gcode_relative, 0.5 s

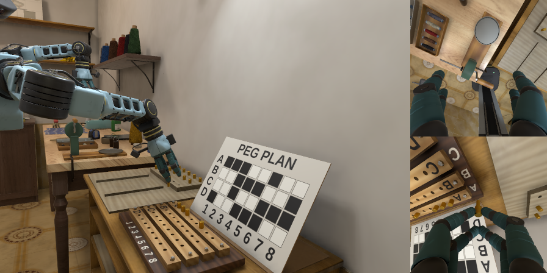R 354 -545 120, 28 -34 -90, 78 63 1, 7, tips 19 -12 130, 19 11 131, -19 6 128, -19 -5 129. L 479 110 340, 0 0 -100, 0 -100 0, 112, tips 19 66 131, 19 -66 131, -19 -66 131, -19 66 131. Base. Camera -326 -1101 383, 83 54 -15, 55 -84 4

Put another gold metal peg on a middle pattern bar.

T1 G91 G1 X-73.2 Y-77.9 Z-9.0 A-0.1 B-0.2 C-13.2 S0.0
